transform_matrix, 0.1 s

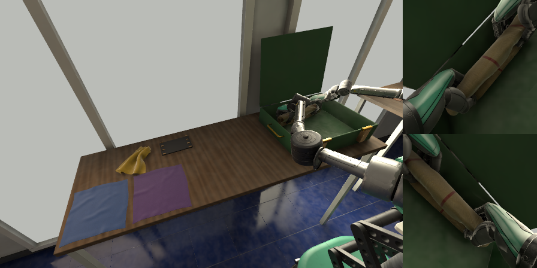R 707 -102 28, 2 1 -100, 96 29 2, 10, tips 17 38 122, 21 66 124, 4 60 124, -13 59 121, -27 62 109. L 693 81 28, 2 -1 -100, -97 23 -2, 7, tips 18 -36 122, 21 -63 125, 4 -54 124, -13 -56 122, -27 -57 109. Base. Camera -29 756 700, 75 -18 -63, -29 -95 -8
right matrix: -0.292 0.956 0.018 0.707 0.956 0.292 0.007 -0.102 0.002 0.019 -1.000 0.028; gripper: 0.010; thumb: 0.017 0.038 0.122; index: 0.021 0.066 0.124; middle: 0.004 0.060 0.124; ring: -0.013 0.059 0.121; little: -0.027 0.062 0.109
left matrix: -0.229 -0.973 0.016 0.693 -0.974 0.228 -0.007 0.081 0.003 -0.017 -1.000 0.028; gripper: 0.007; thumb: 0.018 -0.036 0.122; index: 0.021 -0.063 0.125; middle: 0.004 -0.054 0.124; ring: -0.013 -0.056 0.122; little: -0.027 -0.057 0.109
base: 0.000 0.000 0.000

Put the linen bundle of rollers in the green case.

right matrix: -0.284 0.959 0.018 0.708 0.959 0.284 0.007 -0.102 0.002 0.020 -1.000 0.028; gripper: 0.000; thumb: 0.017 0.047 0.119; index: 0.021 0.059 0.123; middle: 0.004 0.061 0.124; ring: -0.013 0.060 0.121; little: -0.027 0.063 0.109
left matrix: -0.228 -0.973 0.016 0.693 -0.974 0.228 -0.006 0.081 0.002 -0.017 -1.000 0.027; gripper: 0.000; thumb: 0.017 -0.046 0.119; index: 0.020 -0.055 0.123; middle: 0.004 -0.056 0.124; ring: -0.013 -0.058 0.122; little: -0.027 -0.059 0.109
